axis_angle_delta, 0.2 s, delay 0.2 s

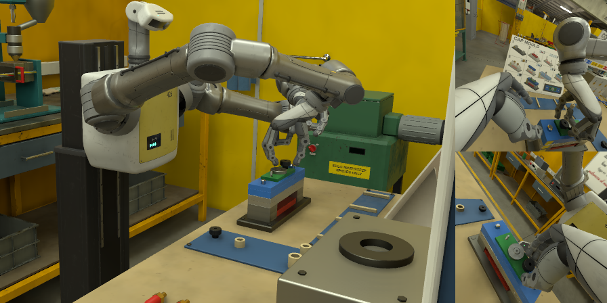R 555 -113 129, 0 0 -100, -94 -35 0, 35, tips 14 25 134, 26 76 135, 7 76 135, -11 43 71. L 561 18 181, -1 -81 -58, -100 2 0, 30, tips 13 -18 134, 16 -83 135, 7 -47 80, -11 -43 71. Base. Camera 963 -1408 484, -39 89 -24, 91 41 3

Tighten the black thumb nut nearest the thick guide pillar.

right position: 0.0 0.1 0.0; rotation: 0.16 0.91 0.40 0.1; gripper: 3.1; thumb: 0.1 0.3 0.0; index: 0.0 -0.3 0.0; middle: 0.0 -0.3 0.0; ring: 0.0 0.0 0.0
left position: 0.0 0.0 0.0; rotation: 0.95 0.31 0.06 0.1; gripper: 3.0; thumb: 0.0 0.1 0.0; middle: 0.0 -0.1 0.0; ring: 0.0 0.0 0.0
base: 0.0 0.0 0.0
